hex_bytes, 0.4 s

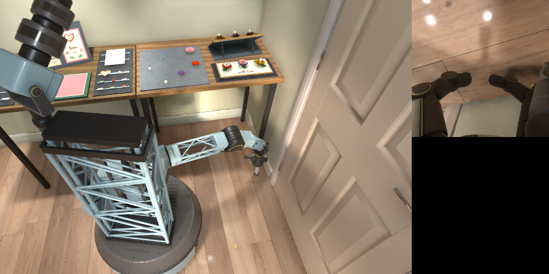R 376 1665 1114, -1 100 -7, 18 7 98, 29, tips 0 -28 158, 30 119 162, 0 25 160, -30 125 157. Camera 1691, 0 75 66, 100 0 0

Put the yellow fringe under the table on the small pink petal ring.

80080283B800800800CE3800800800800800800800800800800800800
